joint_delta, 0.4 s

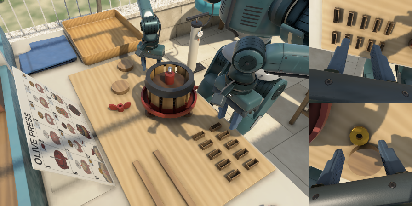R joints 93 48 -115 119 -99 69 30, 374 -187 83, -1 0 -100, 67 -74 0, 56. L joints 114 64 -112 117 -81 86 50, 398 284 222, -1 2 -100, -1 -100 -2, 36. Torso joints 422. Base. Camera 768 524 694, -35 -61 -71, -86 51 -1

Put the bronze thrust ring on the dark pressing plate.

R498499498504490497509500 L512539492489497509453500 B500500500
